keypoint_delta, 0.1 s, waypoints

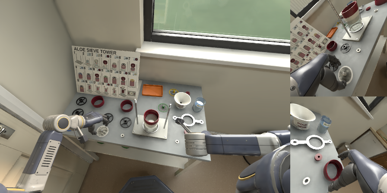R 253 630 208, 0 100 0, 87 0 50, 92, tips 15 -6 125, 24 101 125, 7 100 125, -10 40 66, -21 39 59. L -238 640 292, 0 100 0, -64 0 -77, 51, tips 15 -13 125, 24 -80 126, 6 -78 125, -10 -41 66, -22 -39 59. Base. Head -5 52. Camera 683, 0 78 62, 100 0 0

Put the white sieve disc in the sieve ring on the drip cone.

R501499500503500501494501499t501501500i500500500m500500500r500500500l500500500 L500504500514500517486500483t500488500i500512500m500509500r500500500l500500499 B500500500 E502500
